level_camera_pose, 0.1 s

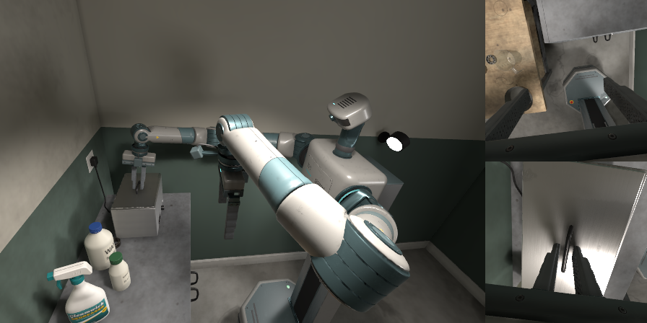R -400 704 883, -10 99 -11, 97 12 19, 22. L 9 468 494, 0 100 0, -19 0 98, 128. Camera 906, 6 50 86, 99 -12 0
R400676471490599489597512519022 L502617373500600500481500598128

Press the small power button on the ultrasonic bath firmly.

hold
